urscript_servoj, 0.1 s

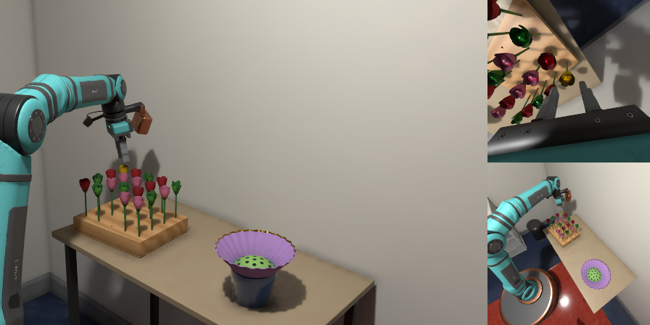R joints -15 12 85 -9 77 57, 789 162 202, 13 -12 -99, 64 77 -1, 40. Base. Camera -539 -761 735, 88 34 -32, 38 -93 6
servoj([-0.2616, 0.2159, 1.4826, -0.1487, 1.3487, 0.9862])
rq_move(162)
set_base([0.000, 0.000, 0.0000])

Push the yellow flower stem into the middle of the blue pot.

servoj([-0.2598, 0.2171, 1.5227, -0.1452, 1.3020, 0.9907])
rq_move(169)
set_base([0.000, 0.000, -0.0001])
